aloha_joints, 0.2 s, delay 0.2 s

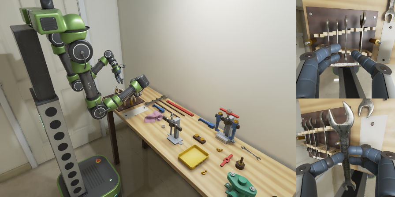R joints 5 0 114 67 -100 100, 477 -95 993, 16 42 -89, 8 -91 -41, 7, tips 0 -11 129, 12 13 131, -12 13 131. L joints -3 3 123 49 -108 109, 472 109 1025, 18 -12 -98, -8 -99 10, 21, tips 0 20 145, 12 -18 146, -12 -19 147. Torso joints 694. Base. Camera -190 -1183 1679, 51 70 -50, 80 -60 -2
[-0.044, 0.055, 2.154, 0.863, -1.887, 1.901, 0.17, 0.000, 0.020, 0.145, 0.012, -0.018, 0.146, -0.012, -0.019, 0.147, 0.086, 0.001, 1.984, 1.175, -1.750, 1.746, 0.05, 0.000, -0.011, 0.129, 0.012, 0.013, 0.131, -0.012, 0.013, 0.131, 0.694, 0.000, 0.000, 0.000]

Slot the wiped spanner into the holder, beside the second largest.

[0.112, -0.022, 2.279, 1.363, -1.756, 1.735, 0.17, 0.000, 0.020, 0.145, 0.012, -0.019, 0.146, -0.012, -0.019, 0.146, 0.062, 0.025, 1.965, 1.545, -1.656, 1.509, 0.00, 0.000, 0.001, 0.120, 0.012, 0.001, 0.125, -0.012, 0.002, 0.125, 0.694, 0.000, 0.000, 0.000]
